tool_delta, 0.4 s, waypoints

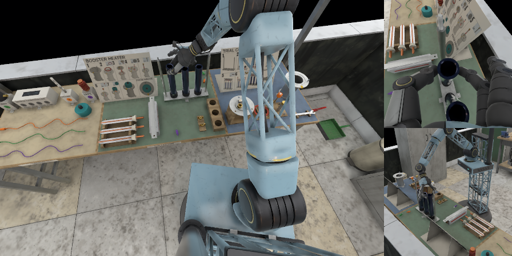R -127 666 768, -72 69 8, 11 0 99, 41, tips 0 -33 175, 30 97 176, 0 31 178, -30 94 176. Camera 1687, 0 88 47, 100 0 0

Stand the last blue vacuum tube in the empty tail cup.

R478500520500500500485t500514496i500500500m500478493r500500500
